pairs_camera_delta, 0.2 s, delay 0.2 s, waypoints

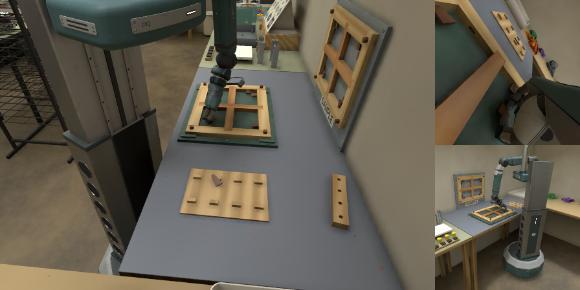R -37 -95 1023, -28 72 64, -23 60 -77, 4, tips 17 32 106, 18 59 108, 6 43 72. Base. Camera 1366, 1 -79 -62

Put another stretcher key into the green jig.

position x=+0 y=+0 z=+0 rotation rx=+0.0 ry=-0.2 rz=+0.1 grip=-3 thumb thumb_x=+1 thumb_y=+4 thumb_z=-1 index index_x=+1 index_y=-4 index_z=-2 middle middle_x=+0 middle_y=+0 middle_z=-3 | base forward=+0 left=+0 turn_left=+0.0
